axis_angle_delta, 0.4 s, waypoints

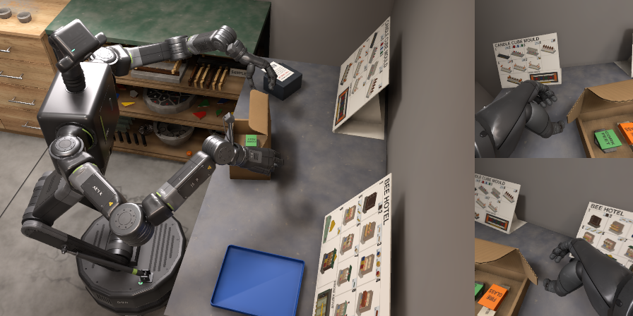R 617 -179 175, 17 46 -87, 98 -13 13, 44, tips 15 17 124, 23 76 126, 6 76 125, -10 40 65, -22 40 58. L 611 178 175, 18 -45 -87, -98 -15 -12, 44, tips 15 -17 125, 21 -77 125, 4 -76 125, -12 -77 122, -28 -79 109. Base. Camera 573 -1115 1250, -3 66 -75, 100 3 -2

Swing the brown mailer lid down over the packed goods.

right position: 2.4 0.4 0.0; rotation: -0.52 0.06 0.85 16.1; thumb: 0.0 -0.1 0.1; index: 0.0 0.0 0.0; middle: 0.1 -0.1 0.0; ring: 0.0 0.0 0.0; little: 0.1 0.0 0.2
left position: 2.4 -0.4 -0.1; rotation: 0.51 0.06 -0.86 16.1; gripper: 4.5; thumb: 0.0 0.0 0.0; index: 0.0 -0.1 0.0; middle: 0.0 0.0 0.0; ring: 0.0 0.0 0.0; little: 0.0 0.0 0.0
base: 0.0 0.0 0.0
